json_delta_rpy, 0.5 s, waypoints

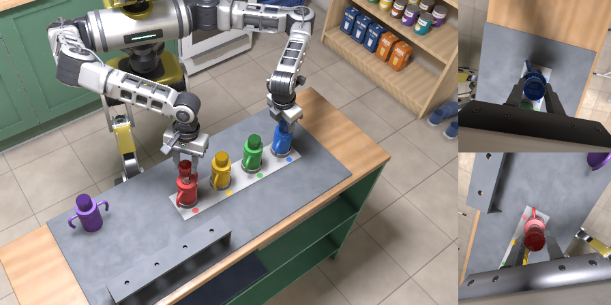R 517 13 180, 11 -8 -99, -59 -81 0, 38. L 427 361 142, -6 23 -97, 96 29 1, 38. Base. Camera 1234 -151 1185, -57 23 -79, 33 94 4

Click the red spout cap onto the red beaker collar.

{"right": {"position": {"x": 0.3, "y": 0.1, "z": -5.7}, "rotation": {"roll": 0.1, "pitch": -0.1, "yaw": 0.0}, "grip": 0.00}, "left": {"position": {"x": 0.8, "y": -0.6, "z": -2.2}, "rotation": {"roll": 0.0, "pitch": 0.5, "yaw": 2.6}, "grip": 0.47}, "base": {"forward": 0.0, "left": 0.1, "turn_left": 0.0}}
